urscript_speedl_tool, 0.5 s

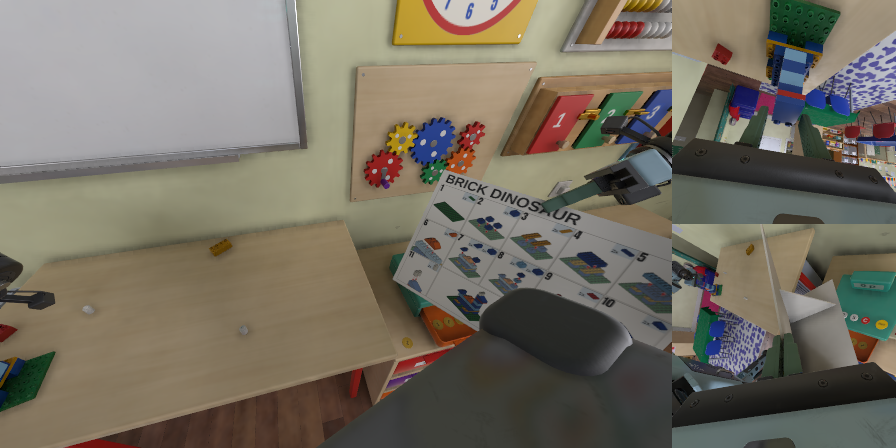R 400 244 340, -72 68 10, 56 49 67, 3. L -671 409 142, -64 70 -31, 42 -1 -91, 43. Base. Camera 564, 0 65 76, 100 0 0

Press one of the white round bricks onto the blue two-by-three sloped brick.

speedl(in_tool([0.000, 0.000, 0.000, 0.00, 0.00, 0.00]), a=5) # right
rq_move(255) # right
speedl(in_tool([-0.016, 0.007, -0.057, 0.00, 0.04, -0.02]), a=5) # left
rq_move(154) # left
set_base([0.000, 0.000, 0.000])
